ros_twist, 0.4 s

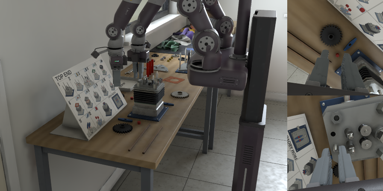R 392 69 194, -1 0 -100, -100 0 1, 16. L 417 264 219, -1 0 -100, 50 -87 0, 26. Base. Camera -159 1514 694, 32 -88 -36, -94 -34 0

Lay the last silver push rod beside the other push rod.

right_twist: {linear: {x: -0.001, y: 0.002, z: -0.054}, angular: {x: 0.00, y: 0.00, z: 0.00}}
right_gripper: {position: 0.016}
left_twist: {linear: {x: 0.000, y: 0.000, z: 0.000}, angular: {x: 0.00, y: 0.00, z: 0.00}}
left_gripper: {position: 0.025}
cmd_vel: {linear: {x: 0.000, y: 0.000}, angular: {z: 0.000}}
